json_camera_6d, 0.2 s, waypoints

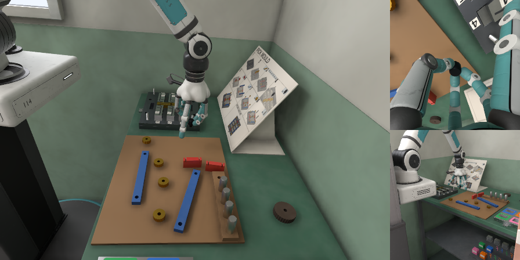R -13 -34 791, -8 83 56, 100 6 6, 15, tips 0 -15 146, 99 -32 140, 9 13 146, -9 12 146, -90 -29 145. Base. Camera 502, 8 -82 -56
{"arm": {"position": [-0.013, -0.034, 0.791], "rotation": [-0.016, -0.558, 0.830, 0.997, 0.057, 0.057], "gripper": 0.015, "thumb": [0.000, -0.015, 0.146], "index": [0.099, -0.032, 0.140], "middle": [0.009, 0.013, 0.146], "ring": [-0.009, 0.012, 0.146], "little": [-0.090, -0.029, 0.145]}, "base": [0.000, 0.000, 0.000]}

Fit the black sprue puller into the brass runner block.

{"arm": {"position": [-0.036, -0.066, 0.836], "rotation": [-0.016, -0.563, 0.826, 0.996, 0.059, 0.060], "gripper": 0.000, "thumb": [0.000, 0.006, 0.132], "index": [0.099, -0.033, 0.140], "middle": [-0.003, -0.004, 0.133], "ring": [0.003, -0.004, 0.134], "little": [-0.090, -0.029, 0.145]}, "base": [0.000, 0.000, 0.000]}
